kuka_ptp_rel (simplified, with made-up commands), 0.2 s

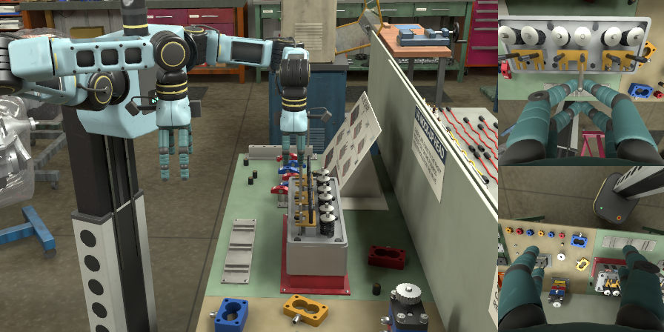R joints 1 111 17 133 -63 88 109, 330 -291 399, 0 0 -100, -44 90 0, 112, tips 19 -66 131, 19 66 131, -19 66 131, -19 -66 131. L joints 82 27 -82 100 -96 96 1, 449 59 284, -1 0 -100, 34 -94 -1, 2, tips 19 9 131, 19 -10 131, -19 -5 130, -19 7 130. Torso joints 842. Base. Camera 896 -1171 831, -39 83 -40, 91 41 -2

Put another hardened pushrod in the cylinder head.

L: PTP_REL {A1 -3.30, A2 -0.47, A3 -2.61, A4 -1.39, A5 -3.59, A6 -3.76, A7 -0.59}
L: GRIP(0.0)
